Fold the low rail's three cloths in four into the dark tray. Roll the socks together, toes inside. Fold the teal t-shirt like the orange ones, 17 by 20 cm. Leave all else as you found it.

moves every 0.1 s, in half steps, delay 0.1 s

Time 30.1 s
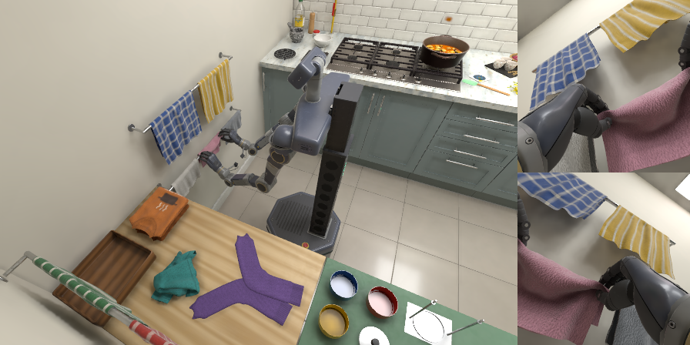C549 R418786586404511527489401505004t516537623i521556625m504557626r488556621l473554609e529761585 L396786542420512559511599495004t516463623i521445625m504444626r487447620l472445609e493771471

R502502499m501493497 L504502499
R502502499t500511496i500492497
R502502499 L504500499i499509497
R502500499m500494498 L505500497
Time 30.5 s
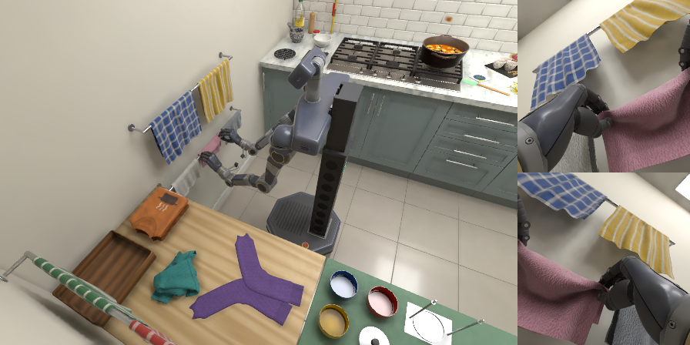C549 R418786585405512527489401505003t516537623i521555625m504556626r488556621l473554609e530761585 L397786542420512559511599495004t516463623i522445625m503444626r487447620l472445609e493772470

R505500497 Lm501505498
L502498499
L505498497
R503498497 Lm500505498
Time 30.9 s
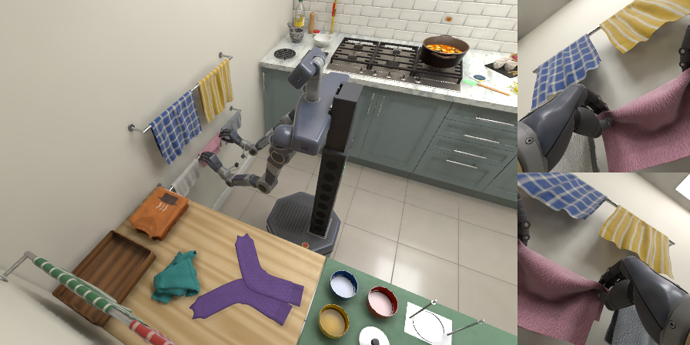C549 R419786585405512527489401505003t516537623i521555625m504555626r488556621l473554609e531762585 L397786542420512559511599495004t517463624i521445625m504445626r487447620l472445609e494772470

R505498497 L505498497
R505498497
R505498497 L504498499
L504498499
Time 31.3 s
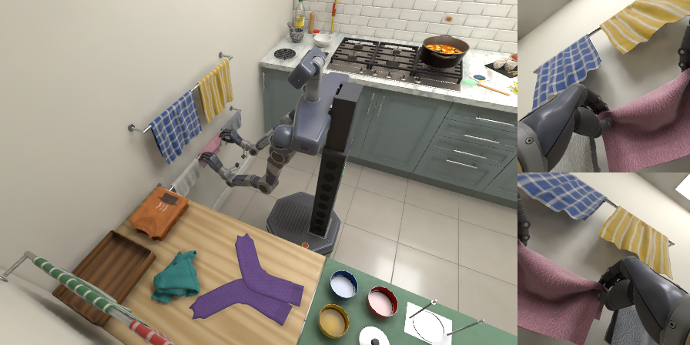C549 R420786585405512527489401505003t516537623i521555625m504555626r488556621l473554609e532762585 L398786542420512559511599495003t516463624i521445625m504445625r487447620l472445609e495772469

hold
hold
hold
hold
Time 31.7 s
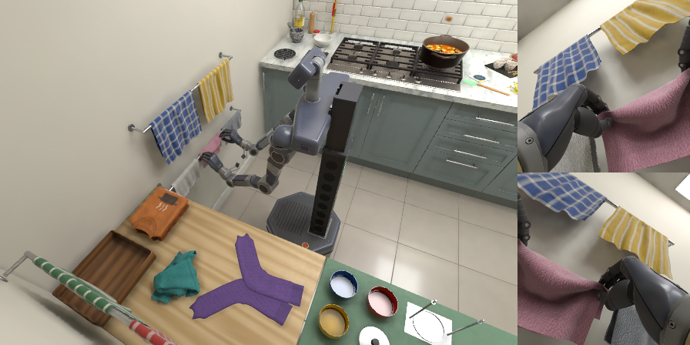C549 R420786585405512527489401505003t516537623i521555625m504555626r488556621l473554609e532762585 L399786542420512559511599495003t516463624i521445625m504445625r487447620l472445609e496772469

hold
hold
hold
hold
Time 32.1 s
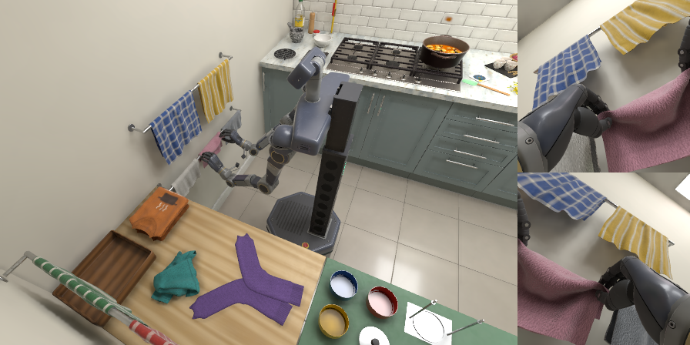C549 R420786585405512527489401505003t516537623i521555625m504555626r488556621l473554609e532762585 L399786542420512559511599495003t517463624i521445625m504445625r487447620l472445609e496772469

hold
hold
hold
R514494495498500500500t500513496i499491497m501494498l500499500 L514492493498500500500t500486496i499509497m501505498
R523488489499500498500t501514495m501494497 L524486487499500498500t500485495i499510497
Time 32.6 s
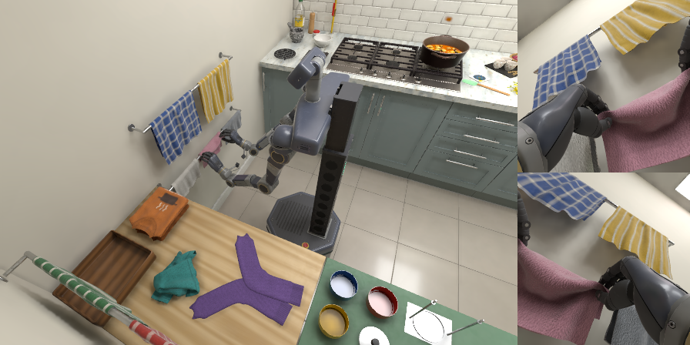C549 R420786585405512527489401505003t516537623i521555625m504555626r488556621l473554609e532762585 L399786541420512559511599495003t516463624i521445625m504445625r487447620l472445609e495772469

R528484487499500496500i499490496 L529484485499500496500
R528484487497500495500t501515495m500494497 L526484486499500496500t500484494i499511496m500506497
R526484488l500499500 L524486486497500497500
R526484488499500498500 L524486487497500497500
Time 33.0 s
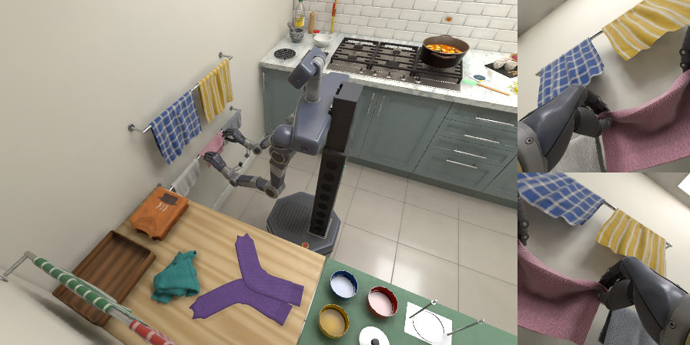C549 R426783582405516527486401507003t516537623i520555625m504554626r488556621l473553609e541764588 L404783539421516559514599493003t516463624i521446626m504446625r487447620l472445609e504775464

R526484486499500496500 L524486486499500496500
R526486486497500497500 L526486486499500496500
R526484488497500497500l500499500 L526486486499500498500
R526484488499500496500 L524482487499500498500
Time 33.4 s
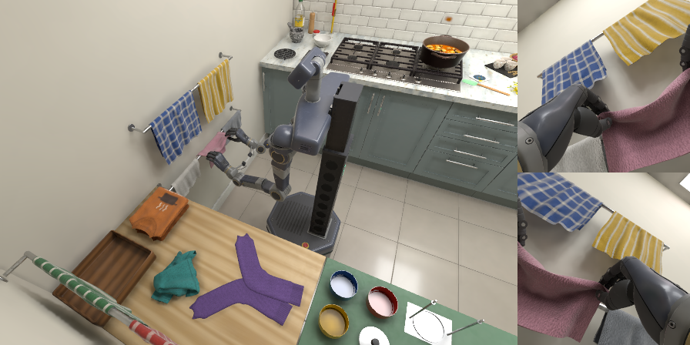C549 R431780579406519527483402509003t516537624i520555625m504554626r488556621l473552609e549766588 L410780536421519558517598491003t516463624i521446626m504446625r487447620l472445609e511776459

R523474489496500491500 L524472487496500491500
R521462491493500486500e551506494 L521462489493500486500
R521456491491500485500 L521456489491500485500
R521456489491500485500l500499500 L521456489492500483500
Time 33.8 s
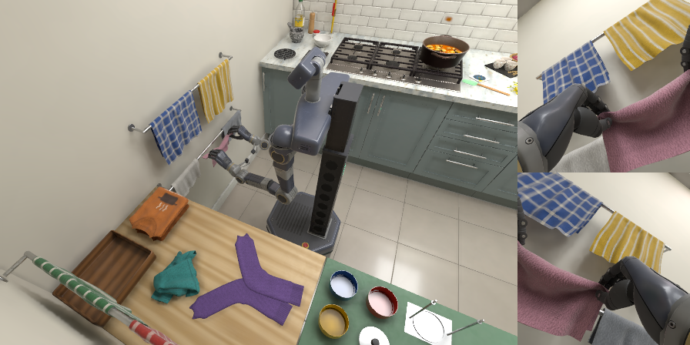C549 R436774577408528526475404513003t516537624i520555625m504554626r488556621l473552609e559767588 L415774533423528557525596487003t516463624i521446626m504446625r487447620l472445609e519776454

R521456489492500483500 L521456491494500484500
R519456490492500483500 L519456490493500486500
R519456490492500483500 L519456488491500485500
R521456489493500486500 L519458488492500483500
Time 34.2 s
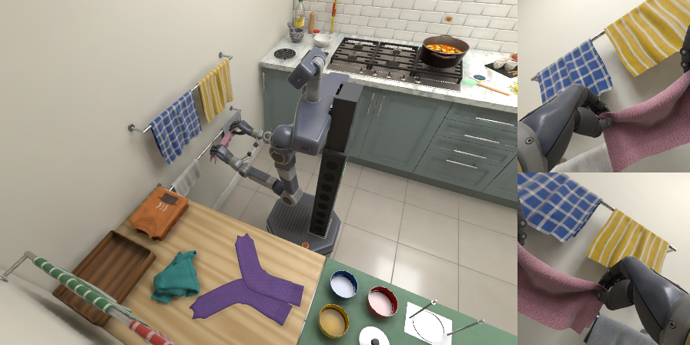C549 R441765575412541524463409519003t516537624i520555625m504554626r488556621l473551609e569768584 L419765531427540555537591482003t516464624i521446626m504446625r487447620l472445609e525775450

R521456491493500486500e519506476 L519460488492500483500
R517460490493500486500e511506480 L519460490493500486500
R512474493496498491500e504502493 L512472495496500493500
L505490497
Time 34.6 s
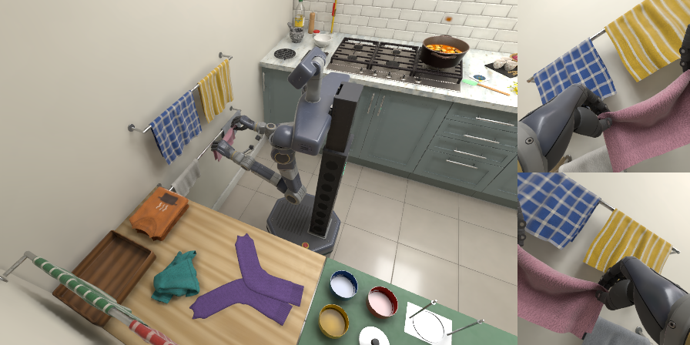C549 R445756573417551521454415523003t516536624i520555625m504554626r488556621l473551609e573769580 L423756529432551553547585477003t516464624i521446626m504446625r487447620l472445609e530774452

L502498500500500500500
hold
L500500498
hold
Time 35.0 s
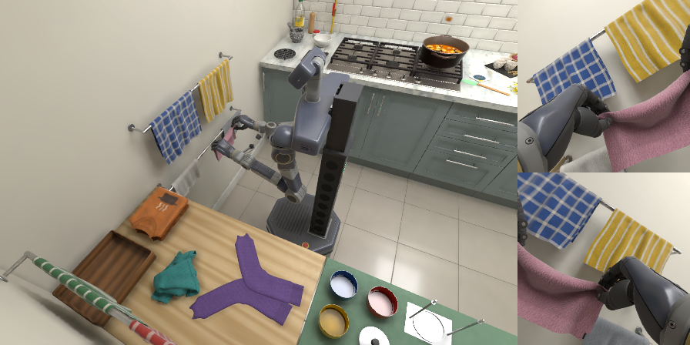C549 R445756573417552521453415523003t516536624i520555625m504554626r488556621l473551609e573769580 L423756529433552553547585477003t516464624i521446626m504446625r487447620l472445609e531774453

hold
hold
hold
hold
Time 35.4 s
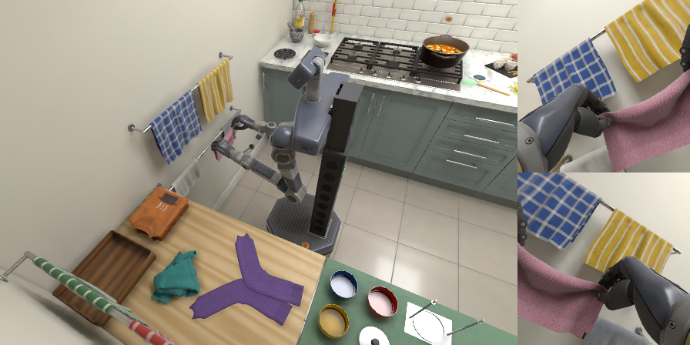C549 R445756573417552521453415523003t516536624i520555625m504554626r488556621l473551609e573769580 L423756529433552553547585477003t516464624i521446626m504446625r487447620l472445609e531774453

hold
hold
hold
hold
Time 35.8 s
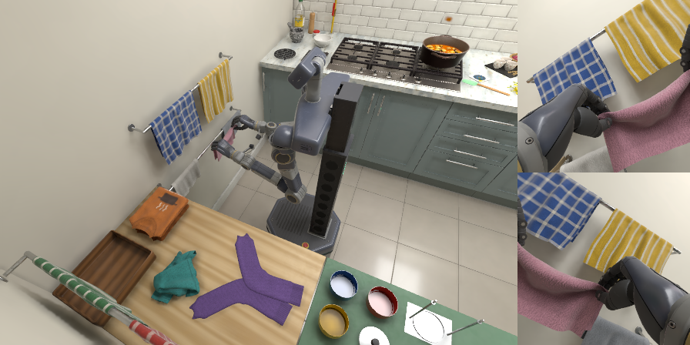C549 R445756573417552521453415523003t516536624i520555625m504554626r488556621l473551609e573769580 L423756529432552553547585477003t516464624i521446626m504446625r487447620l472445609e531774453

hold
hold
hold
hold
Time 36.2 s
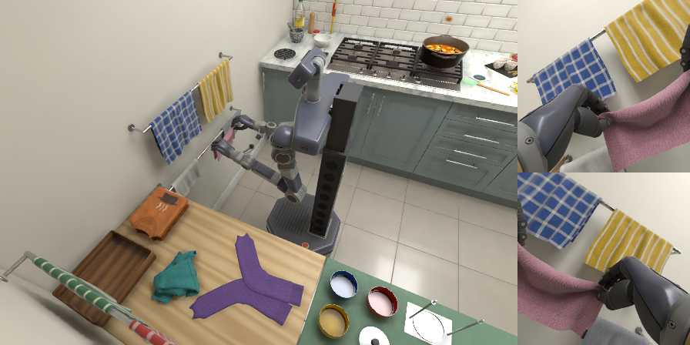C549 R445756573417552521453415523003t516536624i520555625m504554626r488556621l473551609e573769580 L423756529432552553547585477003t516464624i521446626m504446625r487447620l472445609e531774453

R502496499 L502496499
R502486499e499488498 L502486499e500488502
R500472498e499474498 L500472498e500472502
R500460498e498462500 L500460498e498462501
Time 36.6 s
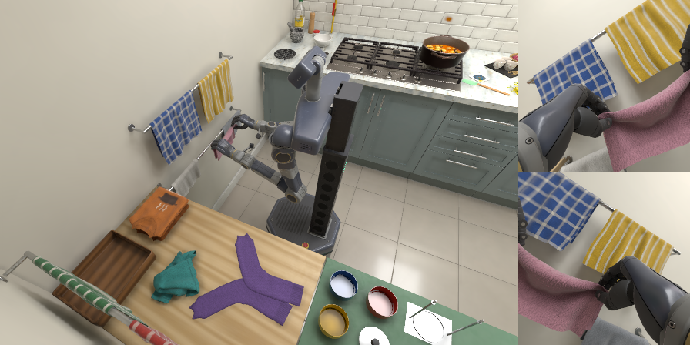C549 R445754573417552521453415523003t516536624i520555625m504554626r488556621l473551609e573768580 L423754529433552553547585477003t516464624i521446626m504446625r487447620l472445609e531773453

R502452499e496460499 L502452499e498460501
R502448499e496462499 L502448499e497460503
R502454499e496462499 L500454498e497462503
R500462498e498462500 L500464500e498462500
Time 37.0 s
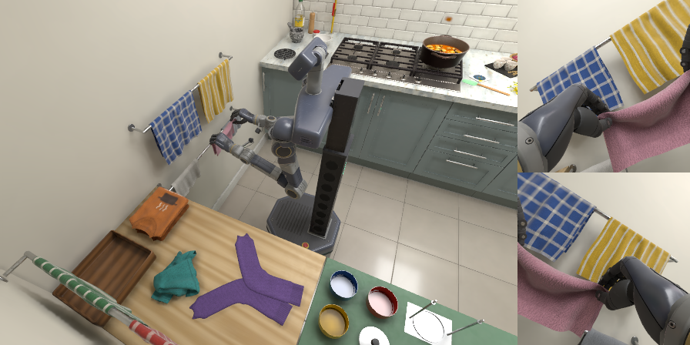C549 R445744573417552521453415523003t516536624i520555625m504554626r488556621l473551609e573760580 L423743529433552553547585477003t516464624i521446626m504446625r487447620l472445609e531764454

R500464498e498462500 L502466500e500460500
R502462499e500462498 L502462499e500460500
R502458499e499462498 L501458496e498462500
R502460499e498462500 L502460499e498462500
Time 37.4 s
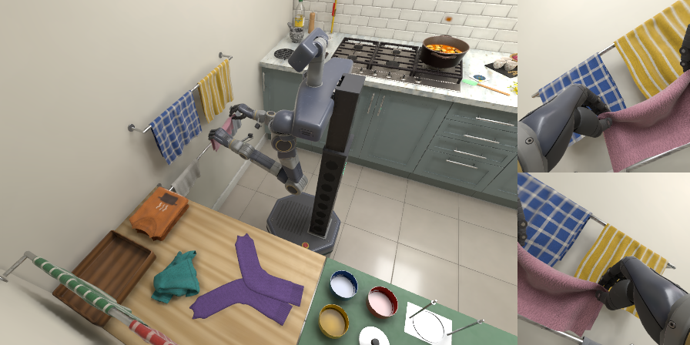C549 R445735573417552521453415523003t516536624i520555625m504554626r488556621l473551609e573751580 L423735529433552553547585477003t516464624i521446626m504446625r487447620l472445609e531756454

R502462499e498462500 L502462500e500462502
R502464500e498462500 L502464500e500462502
R500464500e498462500 L500464498e500462500
R500470498e500460500 L502470499e501460496
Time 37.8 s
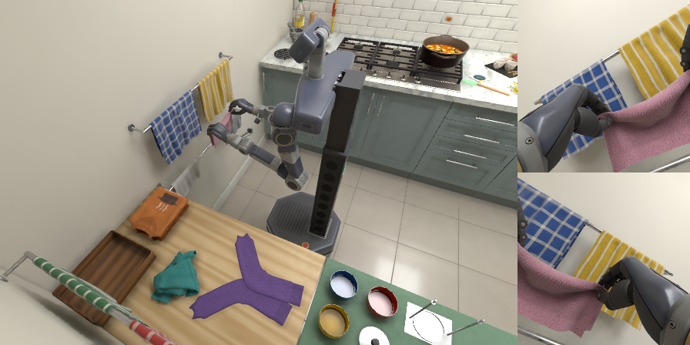C549 R445727573417552521453415523003t516536624i520555625m504554626r488556621l473551609e573743580 L423727529433552553547585477003t516464624i521446626m504446625r487447620l472445609e531747454

R503482497e502470499 L502482499e501470496
R502494499e500490498 L502494499
Re498502500
hold
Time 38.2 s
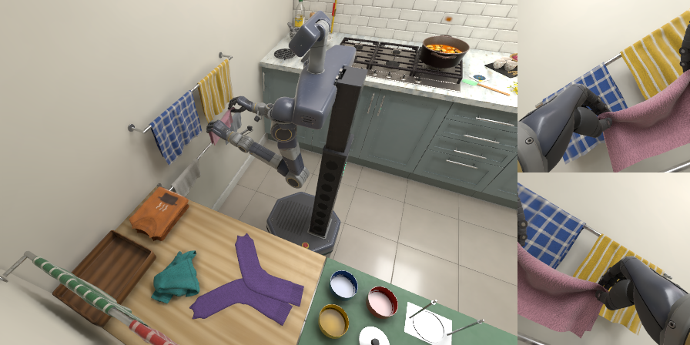C549 R445724573417552521453415523003t516536624i520555625m504554626r488556621l473551609e573736580 L423724529433552553547585477003t516464624i521446626m504446625r487447620l472445609e531741453

hold
hold
hold
B500500501
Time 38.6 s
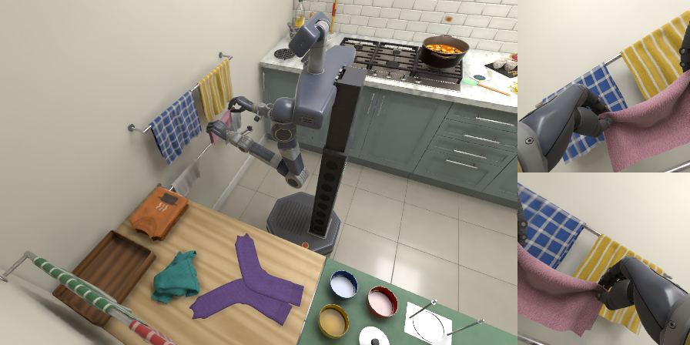C549 R445724573417552521453415523003t516536624i520555625m504554626r488556621l473551609e573737580 L423724529433552553547585477003t516464624i521446626m504446625r487447620l472445609e531741453

B501499505
B503498512
B505498520
B506497526
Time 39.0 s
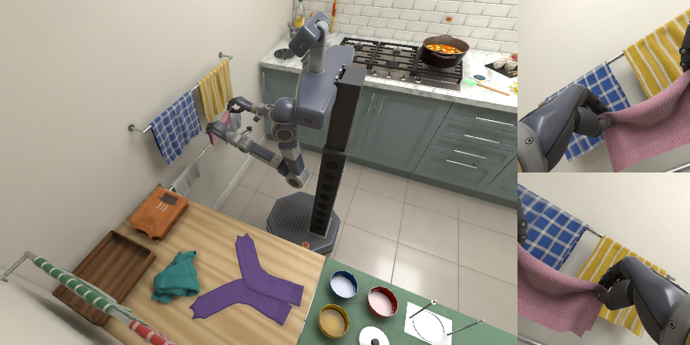C549 R443724571417552519452415522003t516536624i520555625m504554626r488556621l473551609e571737581 L422724526431552551547585478003t516464624i521446626m504446625r487447620l472445609e531741453

B507496532
R502498499 B509496539
B510496545
B512495550
